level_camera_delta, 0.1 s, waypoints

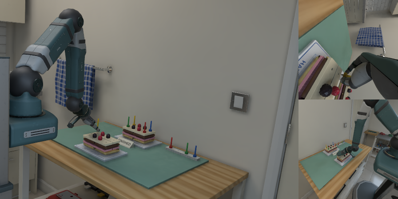R -221 463 1503, 67 68 30, -41 0 91, 5, tips 16 32 124, 15 61 125, 6 44 68. Base. Camera 572, 2 19 98, 100 -10 0

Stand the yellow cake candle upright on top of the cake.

R501505501500500500495t499505499i501495499m500500500 B500500500
